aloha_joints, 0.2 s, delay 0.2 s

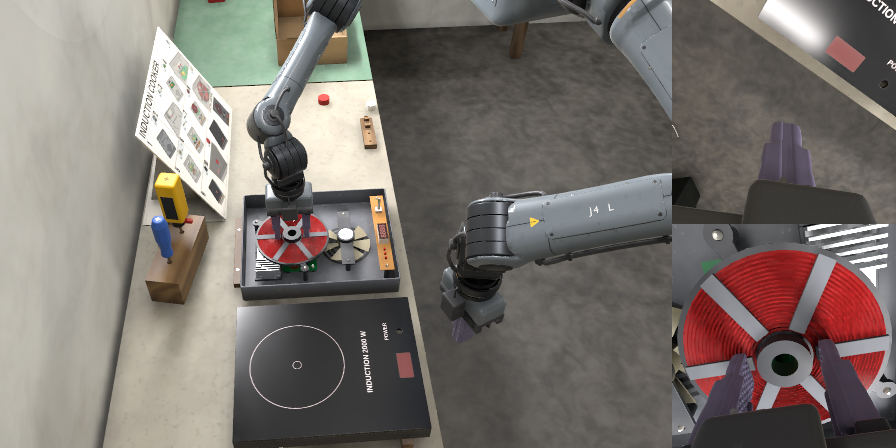R joints 28 10 -62 58 -53 -52 29, 386 -50 843, -1 0 -100, 97 -24 -1, 51. L joints -21 80 -22 122 -55 -31 122, 220 401 1014, 0 0 -100, 17 -99 0, 0. Torso joints 680. Base. Camera 595 902 1900, -21 -65 -73, -95 31 0
[-0.368, 1.390, -0.392, 2.134, -0.966, -0.533, 2.136, 0.00, 0.496, 0.169, -1.088, 1.020, -0.931, -0.904, 0.499, 0.55, 0.680, 0.000, 0.000, 0.000]

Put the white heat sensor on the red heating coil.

[-0.368, 1.391, -0.392, 2.135, -0.966, -0.533, 2.137, 0.00, 0.491, 0.204, -0.971, 1.225, -1.232, -1.019, 0.731, 0.55, 0.679, 0.000, 0.000, 0.000]
